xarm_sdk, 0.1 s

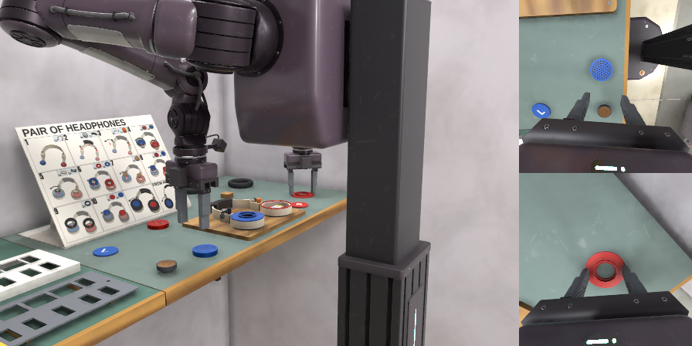R 349 -520 16, 0 0 -100, -70 -71 0, 61. L 264 86 87, 0 0 -100, -99 13 0, 57. Base. Camera -394 803 375, 55 -81 -20, -83 -56 -1
right.set_servo_cartesian([348.9, -520.3, 16.0, -179.8, 0.0, -44.8])
right.set_gripper_position(469)
left.set_servo_cartesian([263.8, 85.8, 87.3, 179.9, 0.0, -97.7])
left.set_gripper_position(437)
base.move(0.0, 0.0, 0.0)

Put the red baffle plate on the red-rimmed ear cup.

right.set_servo_cartesian([349.0, -520.4, 16.0, -179.8, 0.1, -44.8])
right.set_gripper_position(160)
left.set_servo_cartesian([264.0, 85.6, 87.3, 179.9, -0.1, -97.7])
base.move(0.1, 0.0, 0.0)
